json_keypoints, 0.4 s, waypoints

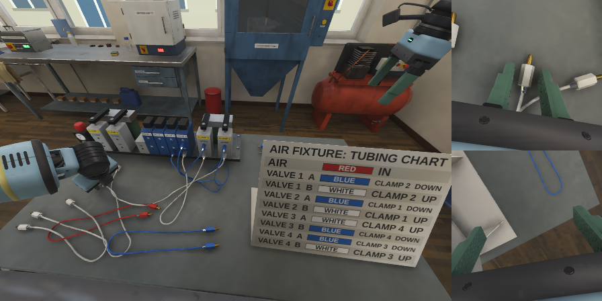R 621 -363 1190, 6 17 -98, 95 -31 0, 110. L 470 490 875, 18 47 -86, 94 -35 0, 31. Base. Head 5 44. Camera 169 7 1370, 72 6 -69, 9 -100 0
{"right": {"points": [614.5, -383.3, 1307.9, 559.4, -343.2, 1189.6, 683.2, -382.8, 1190.0]}, "left": {"points": [448.7, 433.0, 979.1, 493.9, 480.7, 875.6, 446.5, 498.3, 875.4]}, "base": [0.0, 0.0, 0.000], "head": [0.087, 0.768]}

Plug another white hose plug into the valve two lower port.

{"right": {"points": [614.4, -383.4, 1308.0, 559.3, -343.3, 1189.8, 683.1, -382.9, 1190.1]}, "left": {"points": [448.7, 433.1, 979.2, 481.0, 485.6, 875.5, 459.5, 493.5, 875.4]}, "base": [0.2, 0.0, 0.000], "head": [0.089, 0.766]}
